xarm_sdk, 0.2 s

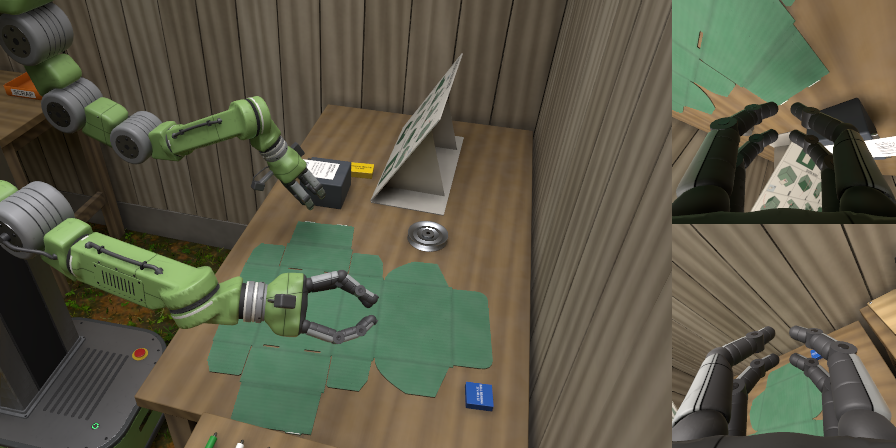R 893 -266 1024, 96 23 -13, 10 -77 -63, 15, tips 18 -17 147, 18 14 147, -18 14 147, -18 -14 147. L 689 192 885, 44 22 -87, -68 71 -17, 13, tips 18 14 147, 18 -14 147, -18 -14 147, -18 15 147. Base. Camera 973 -842 1640, -17 77 -61, 98 21 0
right.set_servo_cartesian([893.4, -265.9, 1024.3, -101.7, -49.9, -67.6])
right.set_gripper_position(101)
right.move_thumb(18.4, -16.9, 146.9)
right.move_index(18.4, 14.1, 147.0)
right.move_middle(-18.4, 14.1, 147.0)
right.move_ring(-18.4, -13.8, 147.0)
left.set_servo_cartesian([689.2, 192.2, 884.5, -169.1, 27.6, -131.1])
left.set_gripper_position(87)
left.move_thumb(18.4, 14.5, 146.9)
left.move_index(18.4, -14.4, 146.8)
left.move_middle(-18.4, -14.4, 146.8)
left.move_ring(-18.4, 14.7, 146.8)
base.move(0.0, 0.0, 0.0)

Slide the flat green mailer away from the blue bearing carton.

right.set_servo_cartesian([884.3, -255.1, 994.4, -116.0, -53.3, -52.4])
right.set_gripper_position(31)
right.move_thumb(18.4, -10.9, 146.9)
right.move_index(18.4, 8.1, 147.0)
right.move_middle(-18.4, 8.1, 147.0)
right.move_ring(-18.4, -7.8, 147.0)
left.set_servo_cartesian([704.8, 185.0, 884.8, -171.1, 28.9, -139.5])
left.set_gripper_position(17)
left.move_thumb(18.4, 8.5, 146.9)
left.move_index(18.4, -8.4, 146.8)
left.move_middle(-18.4, -8.4, 146.8)
left.move_ring(-18.4, 8.7, 146.8)
